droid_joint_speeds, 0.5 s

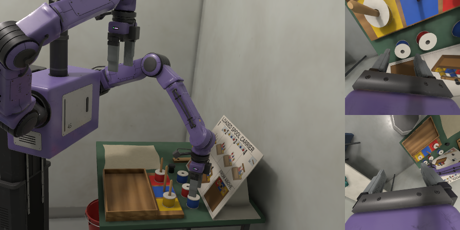R joints 157 32 75 89 26 -147 121, 339 -117 1355, 0 0 -100, 0 100 0, 94. L joints 120 -4 18 77 -5 -53 39, 570 115 875, 0 0 -100, 1 100 0, 64. Torso joints 762. Base. Camera 769 -1071 1569, -25 91 -32, 95 29 10

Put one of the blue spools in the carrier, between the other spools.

[0.00, 0.00, 0.00, 0.00, 0.00, 0.00, 0.00, 0.00, -0.06, -0.01, -0.01, -0.03, -0.02, 0.03, -0.01, 0.31, 0.000, 0.000, 0.000, 0.000]
